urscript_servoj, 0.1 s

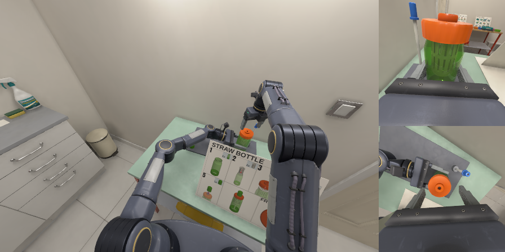R joints -24 50 -39 47 11 85 154, 629 -190 227, 7 3 -100, 38 -93 0, 86. L joints 5 94 62 42 -4 55 86, 624 -192 92, -7 -98 -17, -100 7 0, 70. Torso joints 515. Base. Camera 57 19 686, 73 17 -67, 23 -97 0
servoj([-0.4166, 0.8711, -0.6860, 0.8187, 0.1953, 1.4800, 2.6899]) # right
rq_move(56) # right
servoj([0.0836, 1.6433, 1.0878, 0.7251, -0.0666, 0.9541, 1.4965]) # left
rq_move(93) # left
set_torso([0.515])
set_base([0.000, 0.000, 0.0000])

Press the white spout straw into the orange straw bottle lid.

servoj([-0.3971, 0.7205, -0.6473, 1.0316, 0.2561, 1.1717, 2.5619]) # right
rq_move(144) # right
servoj([0.0838, 1.6428, 1.0875, 0.7255, -0.0667, 0.9532, 1.4967]) # left
rq_move(115) # left
set_base([0.000, 0.000, 0.0001])
